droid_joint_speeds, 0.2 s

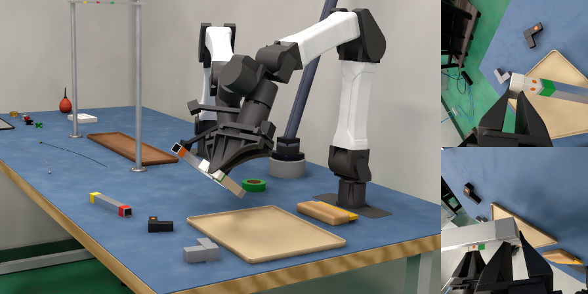R joints 62 33 82 23 88 -57, 354 174 79, 29 60 -75, -79 -29 -55, 20. L joints -3 -4 114 40 98 108, 451 303 134, 49 17 -85, -78 -34 -52, 16. Camera 1173 1344 446, -56 -80 -21, -82 57 2

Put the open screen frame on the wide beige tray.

[0.00, 0.00, 0.00, -0.01, 0.00, 0.00, 0.87, 0.07, -0.18, 0.26, -0.23, 0.09, -0.11, 0.92]
